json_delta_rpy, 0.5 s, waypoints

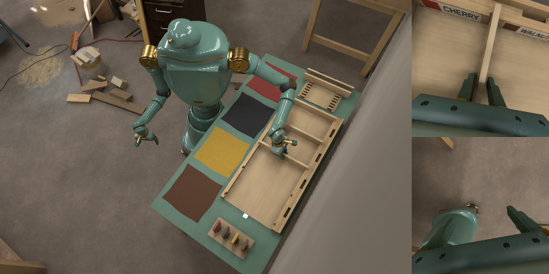R 342 -329 722, 0 0 -100, 0 -100 0, 110. L 422 517 846, 18 33 -93, 88 -47 1, 28. Base. Camera 1109 303 2396, -44 -14 -89, -12 99 -9

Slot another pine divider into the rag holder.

{"right": {"position": {"x": -0.2, "y": -0.1, "z": 0.1}}, "left": {"position": {"x": -32.5, "y": 17.3, "z": 62.3}, "rotation": {"roll": 0.0, "pitch": 0.1, "yaw": 0.0}}}
